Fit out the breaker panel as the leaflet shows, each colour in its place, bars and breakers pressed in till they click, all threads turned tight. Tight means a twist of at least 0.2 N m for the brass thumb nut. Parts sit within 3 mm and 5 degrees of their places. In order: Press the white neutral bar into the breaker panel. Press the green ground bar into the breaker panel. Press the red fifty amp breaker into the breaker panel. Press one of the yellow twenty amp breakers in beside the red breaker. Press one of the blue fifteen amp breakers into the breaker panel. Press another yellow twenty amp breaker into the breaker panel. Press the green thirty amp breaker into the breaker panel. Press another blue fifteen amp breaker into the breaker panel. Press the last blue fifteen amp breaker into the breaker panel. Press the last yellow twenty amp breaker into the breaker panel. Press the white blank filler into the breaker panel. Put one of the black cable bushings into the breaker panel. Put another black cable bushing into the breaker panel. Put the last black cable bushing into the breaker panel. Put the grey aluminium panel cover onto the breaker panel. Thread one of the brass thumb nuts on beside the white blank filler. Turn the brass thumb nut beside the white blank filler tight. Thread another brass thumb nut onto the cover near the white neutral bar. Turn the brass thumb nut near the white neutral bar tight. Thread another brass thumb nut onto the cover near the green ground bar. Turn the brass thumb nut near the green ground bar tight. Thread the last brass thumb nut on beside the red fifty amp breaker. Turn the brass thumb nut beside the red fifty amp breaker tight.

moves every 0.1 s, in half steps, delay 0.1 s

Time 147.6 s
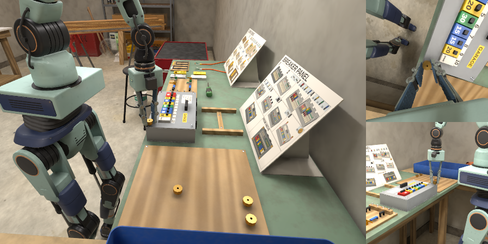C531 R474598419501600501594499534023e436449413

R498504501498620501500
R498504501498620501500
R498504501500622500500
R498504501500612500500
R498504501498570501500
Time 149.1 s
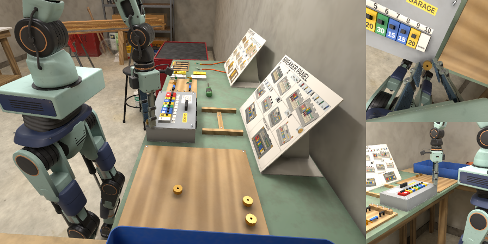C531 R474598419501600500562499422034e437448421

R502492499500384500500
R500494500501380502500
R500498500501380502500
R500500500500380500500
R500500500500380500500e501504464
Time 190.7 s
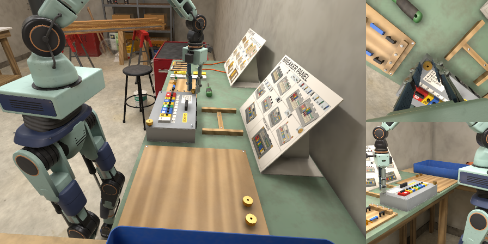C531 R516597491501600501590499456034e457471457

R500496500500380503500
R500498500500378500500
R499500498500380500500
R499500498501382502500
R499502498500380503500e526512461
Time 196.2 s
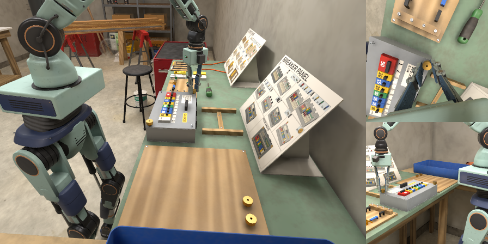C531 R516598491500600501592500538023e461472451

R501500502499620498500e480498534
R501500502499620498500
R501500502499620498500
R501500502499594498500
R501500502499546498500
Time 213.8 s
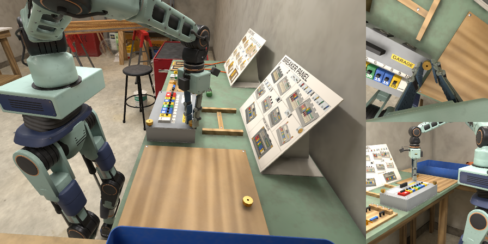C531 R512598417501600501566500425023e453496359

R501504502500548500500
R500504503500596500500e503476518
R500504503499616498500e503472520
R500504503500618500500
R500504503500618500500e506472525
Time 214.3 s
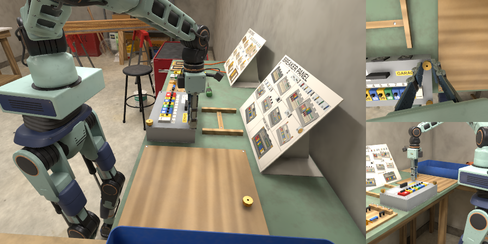C531 R512598417501600500494500400023e454490362

R500504503498618501500
R500504503500618500500
R500504503500620500500e504470529
R500504503498622501500
R500504503500620500500
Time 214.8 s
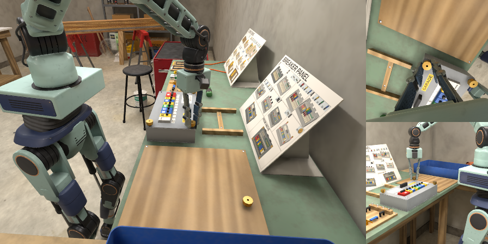C531 R512598417500600499409500460023e454482370

R500504503500620500500e503470535
R500504503498618501500
R500504503500618500500
R500504503500618500500e503474538
R500504503500620500500
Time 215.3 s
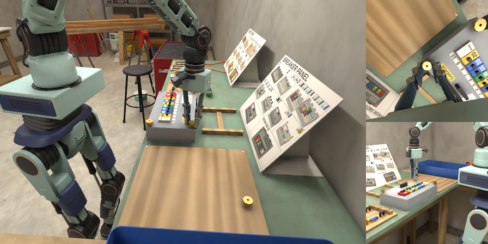C531 R512598417500600500422500563023e455474380

R500504503500622500500
R500504503500620500500e504478539
R500504503500620500500
R500504503500622500500
R500504503498620501500e502482543
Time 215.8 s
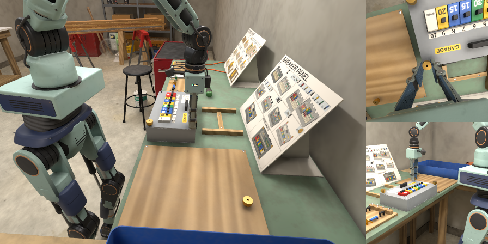C531 R512598417500600501522499597023e455467391

R500504503498618501500
R500504503500620500500
R500504503500622500500
R500504503498620501500e504488542
R500504503498620501500
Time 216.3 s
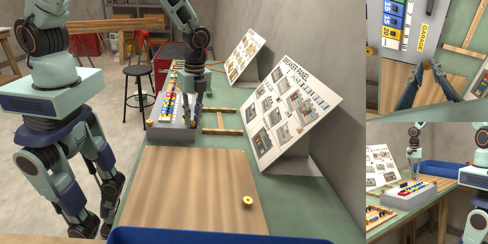C531 R512598417500600501597500524023e455463402

R500504503500618500500
R500504503498622501500
R500504503498620501500e504494542
R500504503500620500500
R500504503500610500500
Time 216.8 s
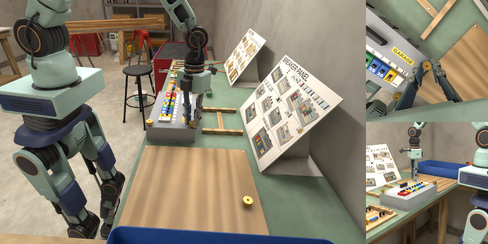C531 R512598417501600501566500425023e456461413

R500504503498570501500
R500504503498526501500
hold
hold
R500504503500500500510
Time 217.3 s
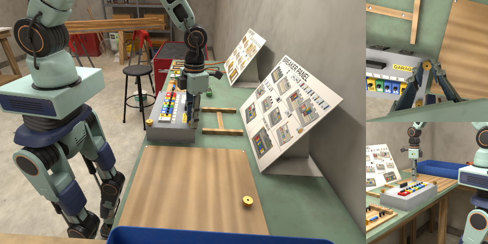C531 R512598417501600500539500408023e456461417

hold
hold
hold
R500498500500492500500
R500496500500450500500
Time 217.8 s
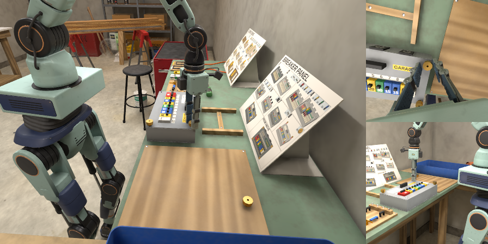C531 R512599417501600500541500409034e456461416

R502492499500406500500
R500492497500386500500
R500494500500380500500
R500498500501378502500
R500500500501380502500e500510453
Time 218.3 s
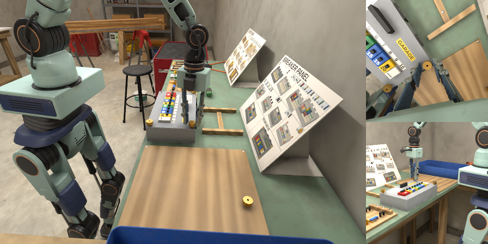C531 R512597417500600500599500487034e455461408

R500500500501380502500
R500500500502380499500
R500500500502380499500
R500502500501380502500e500518453
R500502500501380502500
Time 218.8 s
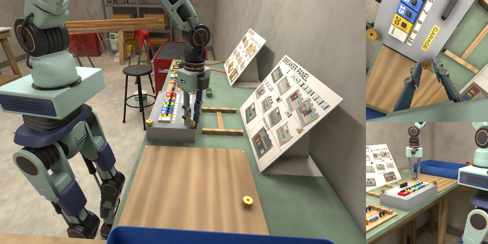C531 R512597417500600501555500583034e455464396

R500500500500380500500
R500500500500380500500e500520456
R500500500500380500500
R500500497501380502500
R498500501501380502500e501528457
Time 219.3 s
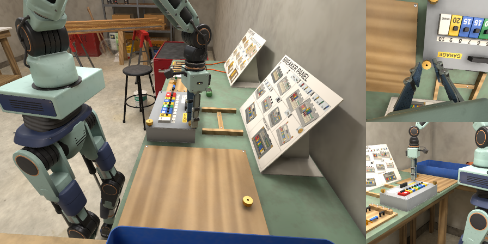C531 R512597417499600500449500586034e454470385

R500502503500380500500
R500502500500380500500
R500500500500382500500e498532460
R500500500500378500500
R499500498500378500500
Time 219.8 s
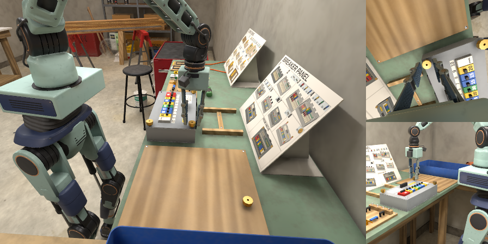C531 R512597417500600499400500492034e454478374

R500500500501380502500e500534463
R500502500501380502500
R500502500500380500500e499536468
R498502501500378500500
R500504500500380500500e500538473
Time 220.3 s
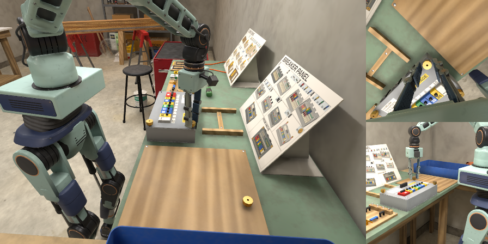C531 R512597417501600500465500406034e454487365

R500506500500380500500
R500506500500390500480
R500502500500428500500e502524486
R501500502500472500500
hold
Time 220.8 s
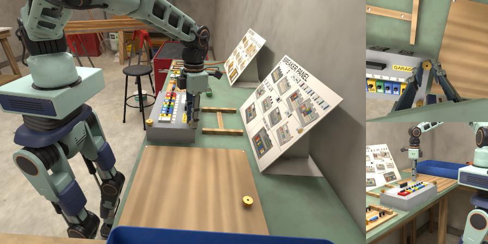C531 R512598417501600500540500408024e454494360

hold
hold
R501500502500510500500
R501500502500552500500
R501502502500596500500
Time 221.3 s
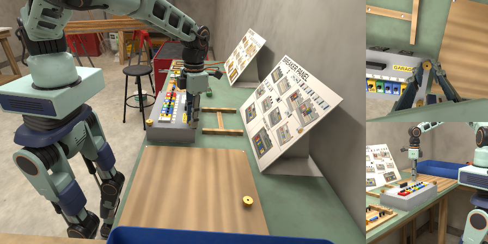C531 R512598417501600500525500403023e454492361

R500502503500616500500e501470522
R500502503500620500500
R500502503500618500500e502470526
R500502503499620498500
R500502503499620498500
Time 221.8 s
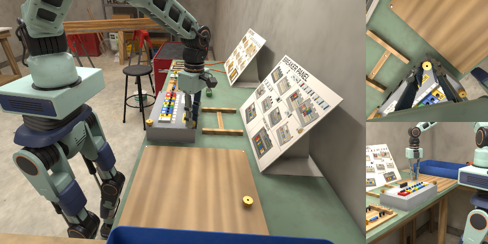C531 R512598417500600499424500435023e454484368

R500502503499618498500e502470530
R498502501500618500500
R498502501500620500500
R498502501500620500500
R500502503500620500500e503472538
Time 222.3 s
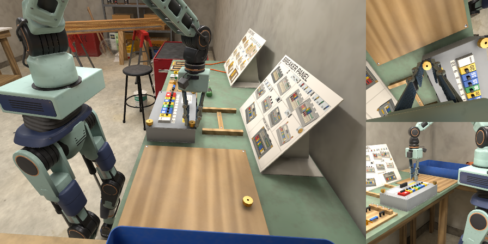C531 R512598417499600500408500539023e455475378

R500502503499622498500
R500502503499622498500e502474540
R500502503500620500500
R500502503500620500500
R500502503498620501500
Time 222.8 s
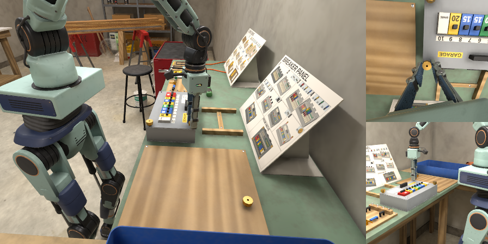C531 R512598417499600501494499600023e455468388

R500502503498622501500e502482543
R500502503498620501500
R500502503498620501500
R500502503498620501500
R500500503498618501500e502488543
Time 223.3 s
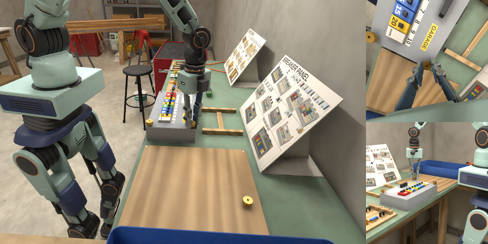C531 R513598417500600501588499547023e455464400

R500500503498620501500
R500500503498620501500
R500500503498618501500e504492542
R500500503498620501500
R500500503498622501500
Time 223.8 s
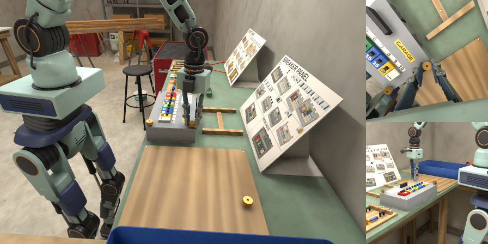C531 R512598417501600501581500442023e456461411

R500500503498614501500
R500500503498570501500
R501500502500524500500
hold
hold
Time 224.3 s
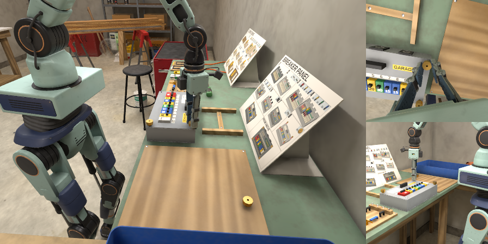C531 R512598417501600500539500408023e456461417

R501500502500498500510
hold
hold
hold
R497500500500492500500
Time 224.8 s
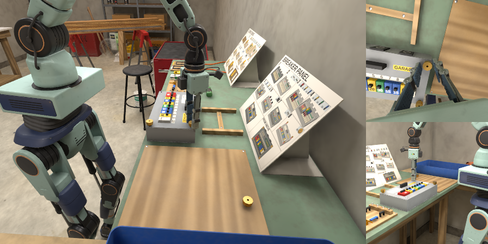C531 R513598417501600500539500408034e456461417

R497498500500450500500e498500477
R500496500500406500500
R502494499500386500500
R500496500500380500500e497506455
R500498500501380502500
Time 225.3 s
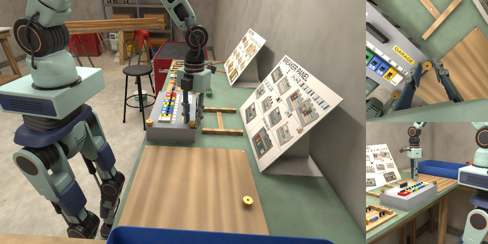C531 R512597417501600500593499465034e455461409

R499500498501380502500
R500500500501380502500
R501500502500380500500e498514454
R500500500500380500500
R499502498501382502500
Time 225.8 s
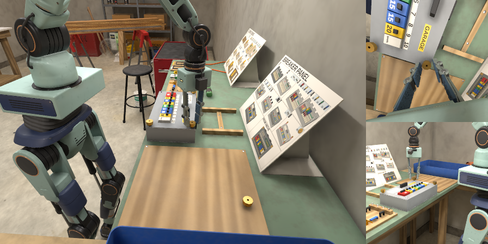C531 R512597417500600500572500569034e455464397

R500500500501382502500
R501500502501380502500e501520454
R500500500500380500500
R500502500503380500500
R498502501501382502500e500526456
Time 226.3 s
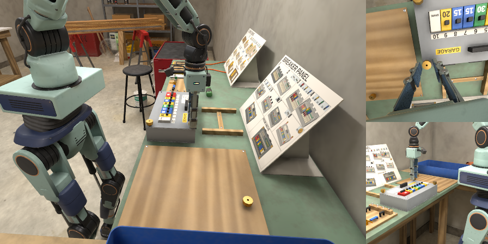C531 R512597417499600500470500595034e455469386

R500500500500378500500
R500500500500380500500
R500500500500382500500e498530460
R500500500501380502500
R499500498501382502500
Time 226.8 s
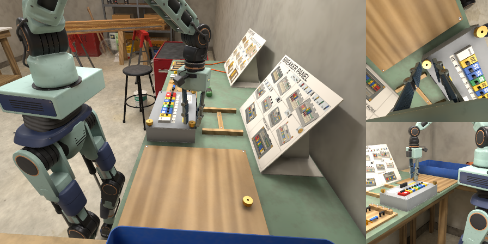C531 R512597417500600499401500514034e454477375

R500502500500380500500e498532464
R498502501500380500500
R500500500500380500500
R500500500500378500500e499536468
R500502500500380500500
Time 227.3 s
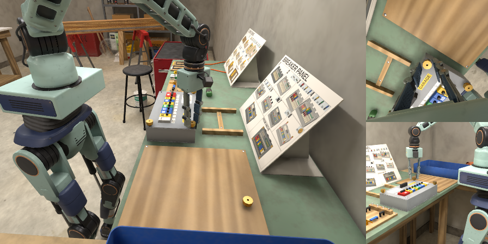C531 R512597417501600499445500416034e454486366

R500506500500382500500
R500506500500380500500e501538474
R500504500501388502480
R500502500500428500500
R500502500500472500500
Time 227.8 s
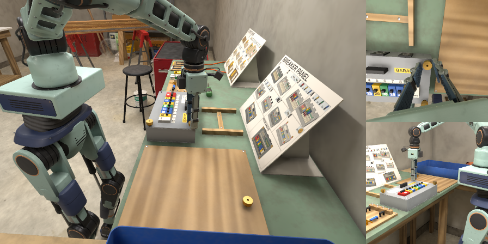C531 R512598417501600500537500407025e454494360

hold
hold
hold
R498500501500510500500
R498502501500550500500e500492507
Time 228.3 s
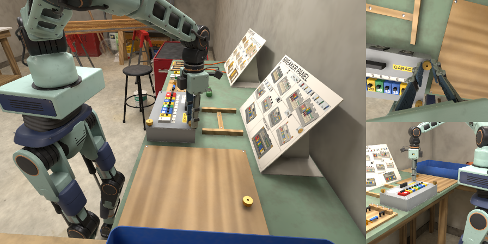C531 R512598417501600500537500407024e454494360

R498502501500594500500
R498502501500618500500e504472522
R498502501500624500500
R498502501500624500500
R498502501500622500500e504468529
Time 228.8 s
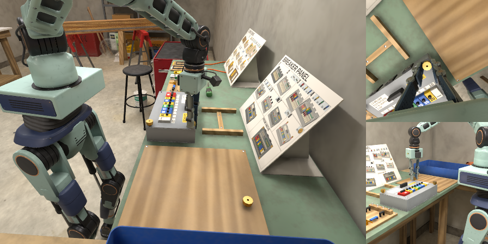C531 R512598417500600500441500419023e454486366

R500502503500620500500
R498502504500624500500e504470532
R498502504499624498500
R500502503500620500500
R500502503500618500500e503472538
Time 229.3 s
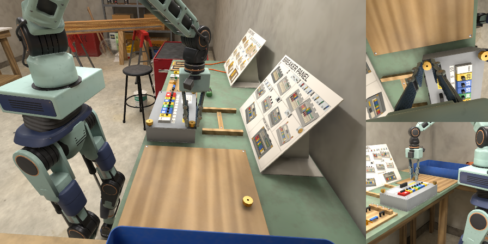C531 R512598417500600500402500518023e455477375

R500502503500620500500
R500502503500622500500e504472539
R500502503500620500500
R500502503500622500500e504476542
R500502503498622501500
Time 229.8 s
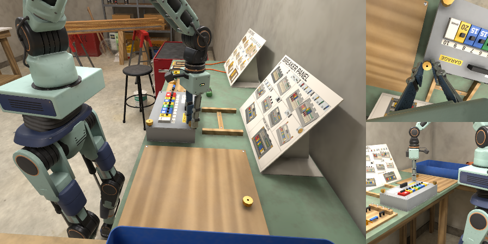C531 R512598417499600501474499596023e455470385

R500502503498620501500
R500502503497620500500e502482543
R501502502497618500500
R501502502498618501500
R501502502498620501500
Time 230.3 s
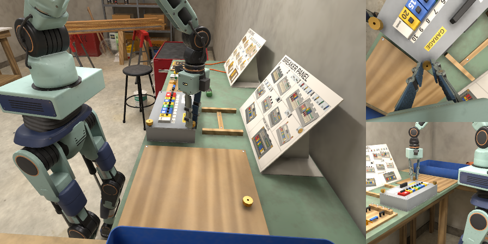C531 R512598417500600501575499566023e455465397

R501502502498620501500
R500502500498618501500e504488542
R500502500498620501500
R500502500498622501500
R498502501498618501500e501494542
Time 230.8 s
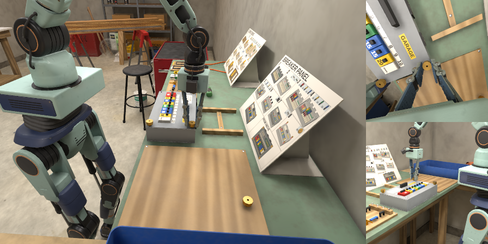C531 R513598417501600501592500460023e456461409

R498502501498620501500
R498502501498614501500
R498502501498570501500
R498502501498524501500
hold
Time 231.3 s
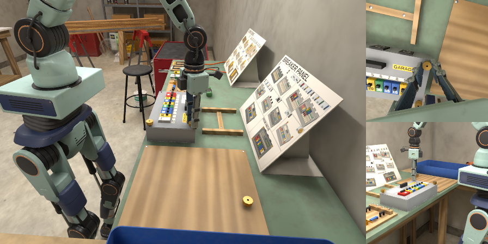C531 R513598417501600501539500408023e456461417

hold
R498502501498498501510
hold
hold
hold
R502498499500492500500
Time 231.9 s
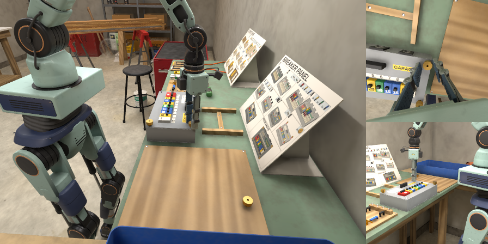C531 R512599417501600500539500408034e456461417

R502496499500450500500
R503494500500406500500
R500494500500386500500
R500496500501382502500
R500498500501382502500
